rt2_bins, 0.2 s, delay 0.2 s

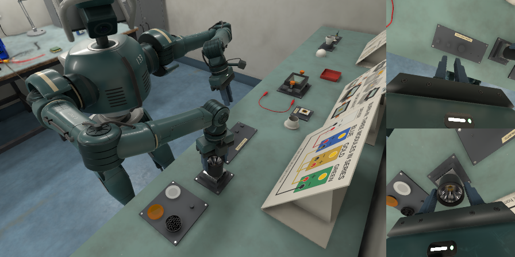R 456 38 82, 2 1 -100, 38 93 2, 64. L 353 272 158, 34 5 -94, 14 -99 0, 18. Base. Camera 728 -381 671, -49 57 -66, 77 63 -3

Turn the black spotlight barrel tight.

0 128 128 128 127 127 206 108 128 128 128 128 128 128 212 128 128 128
